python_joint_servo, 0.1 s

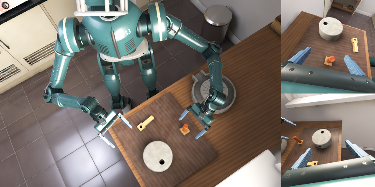R joints 50 31 -47 112 -135 68 17, 536 -36 223, 60 53 -60, 68 -73 3, 110. L joints 29 53 -18 93 -91 73 -46, 522 292 147, 36 -60 -71, -86 -50 -1, 110. Torso joints 429. Base. Camera 810 137 1274, -41 -5 -91, 11 99 -11
right.servo_j([0.866, 0.536, -0.823, 1.962, -2.353, 1.180, 0.293])
right.gripper.move(0.110)
left.servo_j([0.504, 0.924, -0.323, 1.628, -1.585, 1.274, -0.809])
left.gripper.move(0.110)
torso.move(0.429)
base.move(0.000, 0.000, 0.000)

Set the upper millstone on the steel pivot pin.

right.servo_j([0.897, 0.431, -0.901, 1.790, -2.321, 1.161, 0.197])
left.servo_j([0.724, 0.768, -0.448, 1.397, -1.591, 1.405, -0.978])
